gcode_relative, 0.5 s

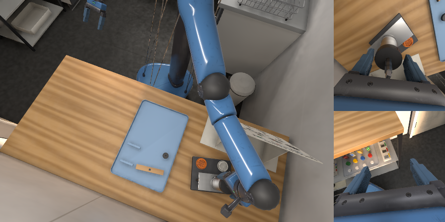R 403 -199 963, 58 40 -71, 56 -83 -1, 94. L 166 856 1073, 0 0 -100, 12 -99 0, 70. Base. Camera 388 687 1761, -19 -27 -95, -91 42 6

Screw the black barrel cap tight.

T2 G91 G1 X0.1 Y0.3 Z-0.4 A-0.1 B0.0 C54.8 S30.1
